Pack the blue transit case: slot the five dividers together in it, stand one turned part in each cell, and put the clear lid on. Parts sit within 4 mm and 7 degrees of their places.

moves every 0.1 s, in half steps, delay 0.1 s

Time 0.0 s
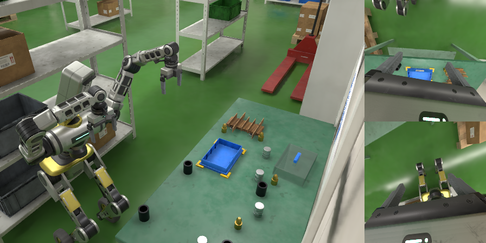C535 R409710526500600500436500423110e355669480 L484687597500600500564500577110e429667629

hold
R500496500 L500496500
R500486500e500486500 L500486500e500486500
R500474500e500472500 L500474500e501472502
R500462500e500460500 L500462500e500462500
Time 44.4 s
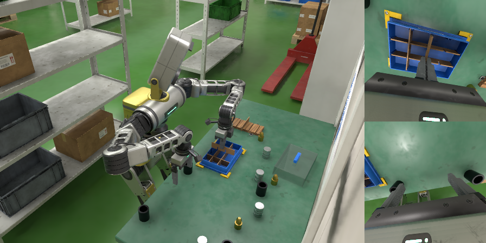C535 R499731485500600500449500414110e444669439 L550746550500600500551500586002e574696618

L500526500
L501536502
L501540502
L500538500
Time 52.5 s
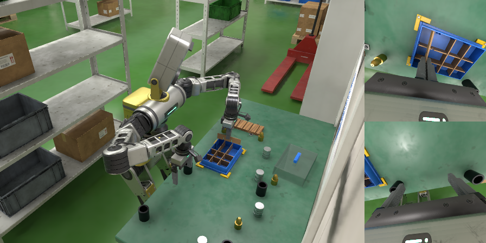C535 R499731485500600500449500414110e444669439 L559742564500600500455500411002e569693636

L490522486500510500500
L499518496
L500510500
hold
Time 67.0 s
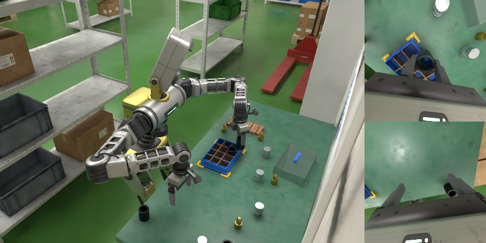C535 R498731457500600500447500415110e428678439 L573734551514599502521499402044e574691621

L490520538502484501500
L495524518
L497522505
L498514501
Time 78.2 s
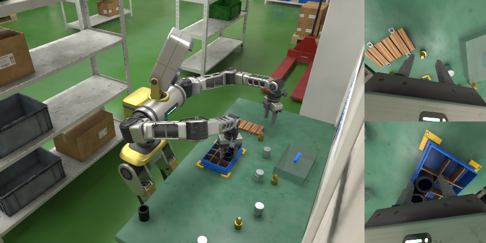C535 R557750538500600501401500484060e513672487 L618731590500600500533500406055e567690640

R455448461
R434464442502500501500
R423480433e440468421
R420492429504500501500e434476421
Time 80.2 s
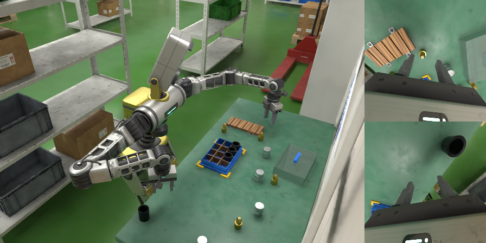C535 R477740469499599512401501484060e410691444 L618731590500600500533500406055e567689640

R426506436e434546559
R437510445501500504500e447518548
R452514457e460502536
R469518471501500502500e474498524
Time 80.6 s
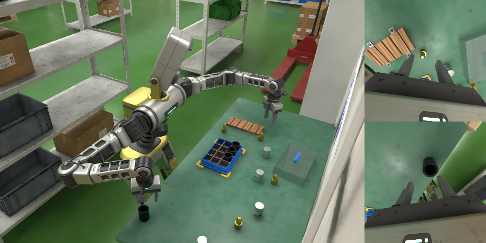C535 R462741456498599514401501484060e394702457 L618731590500600500533500406055e567689640

R485522485
R497520497
hold
hold
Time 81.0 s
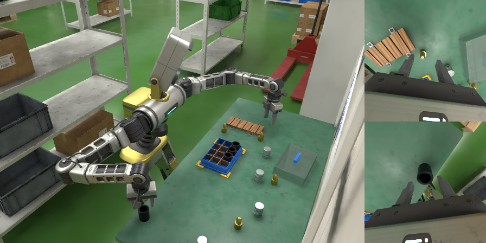C535 R459745454498599514401500484060e391702460 L618731590500600500533500406055e567689640

hold
R500512500
R498528501
R498536501
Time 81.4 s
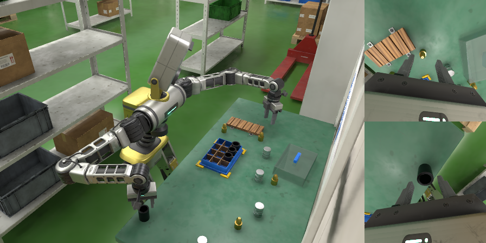C535 R460747454498599514401500484060e391702460 L618731590500600500533500406055e567689640

R499536502
R500522500
R500508500
hold
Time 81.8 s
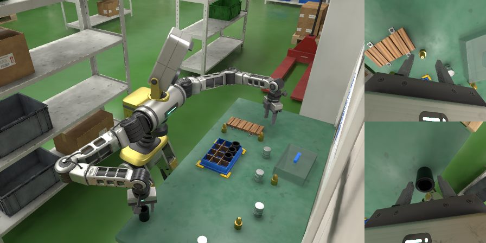C535 R459753454498599514401500484060e390701461 L618731590500600500533500406055e567689640

hold
R500500500500500500460
R500500500500500500460
R500500500500500500460
R500500500500500500490
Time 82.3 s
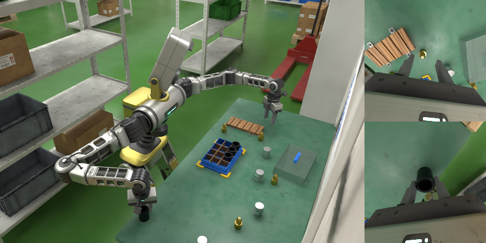C535 R459753454498599514401500484044e390701461 L618731590500600500533500406055e567689640

R500494500500500500490
R503468503500500500490
R510440507
R531426522e530492466
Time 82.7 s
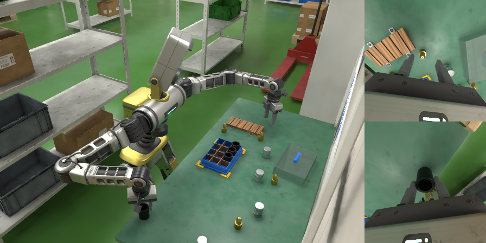C535 R459751454498599514401500484044e390701461 L618731589500600500533500406055e567689640

R551430540e546482449
R567446554
R578466561
R583482566
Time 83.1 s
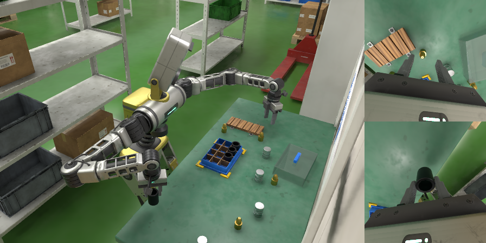C535 R469737462498599514401500484044e400696451 L618731590500600500533500406055e567690640

R586492569
R586498569e616438456
R586500569e622436469
R588498568
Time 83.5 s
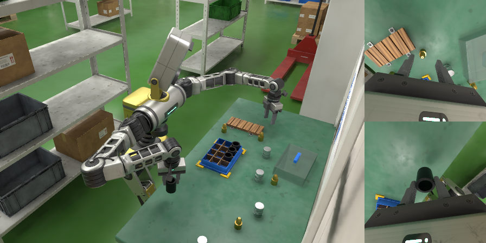C535 R489734478497599513401499484044e423684439 L618730589500600500533500406055e567690640

R588498568
R588500568
R588500566
R588500566e619474530
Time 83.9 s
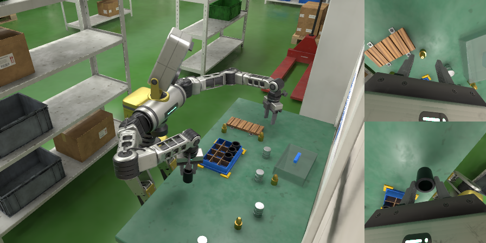C535 R507735493497599513401499484044e452673438 L618731590501600500533500406055e567690640

R588498568e613478540
R588498568e607486546
R588498568e598492551
R588500566e592496559
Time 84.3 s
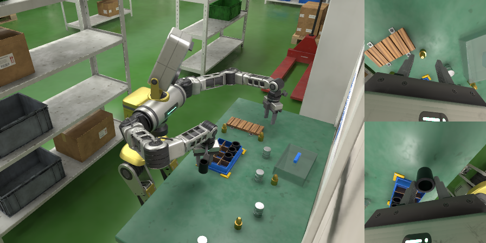C535 R526734508497599513401499484044e477669447 L618731590501600500533500406055e567689640

R588502566e584502561
R582504560e574504562
R574506554
R558510542
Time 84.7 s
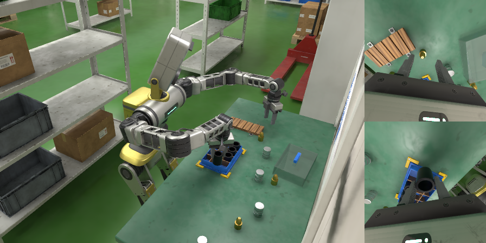C535 R543735522497599513401499484044e495669460 L618731590500600500533500406055e567689640

R544514529
R525520514
R509522504
R502512499
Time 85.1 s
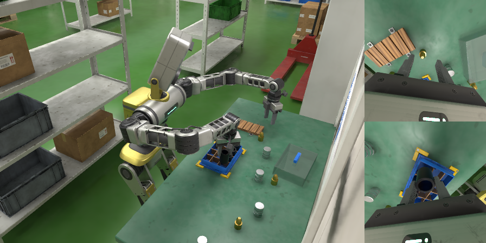C535 R550738528497599513401499484044e503672468 L618731590500600500533500406055e567690640

R499504498
hold
hold
R500510500
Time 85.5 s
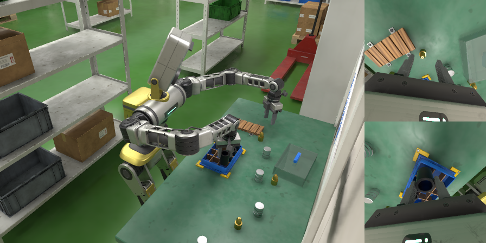C535 R550740527498599513401500484044e503673468 L618731590500600500533500406055e567690640

R500526500
R500538500
R501542502
R498538501
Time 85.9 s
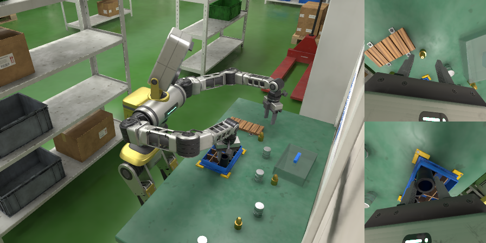C535 R550747527498599513401500484045e504676468 L618731590500600500533500406055e567690640

R500528500
R500514500
R500504500
hold
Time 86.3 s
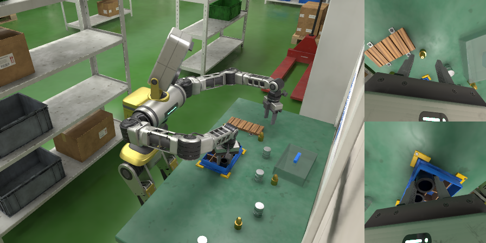C535 R550752528498599514401500484044e505679468 L618731590500600500533500406055e567690640

hold
R500500500500500500510
hold
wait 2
R499484498
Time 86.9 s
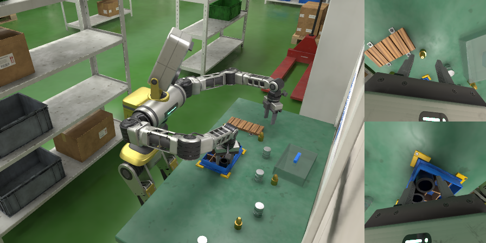C535 R550752528498599514401500485054e505679468 L618731590500600500533500406055e567690640

R501454496
R511440474498498499500
R525450441493496498500
R537468412491494498500
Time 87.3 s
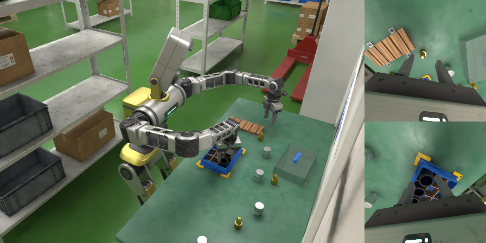C535 R552743524498599512401500483054e503675467 L618731590500600500533500406055e567690640

R542482401489492499500
R544492398487492499500e491494492
R546498398487492498500
R545500396487492498500
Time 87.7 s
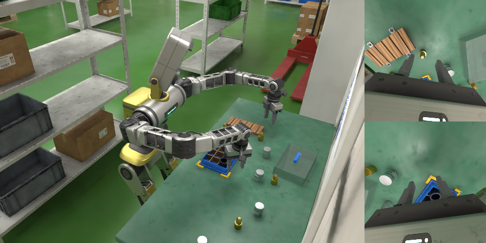C535 R561740502499600504402500478054e501674464 L618731590500600500533500406055e567690640

R543502396487492498500
R543502396486492496500
R546502398488492495500
R543504402489494497500
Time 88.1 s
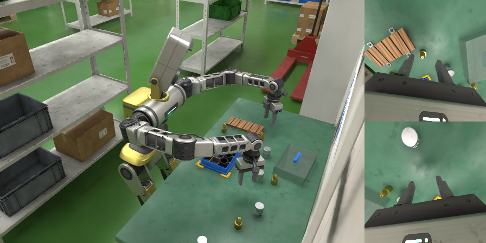C535 R571740480501600495404500472054e501676464 L618731590500600500533500406055e567689640

R539506410489494497500
R532510424491494496500
R527514442493496496500
R517520464495498497500
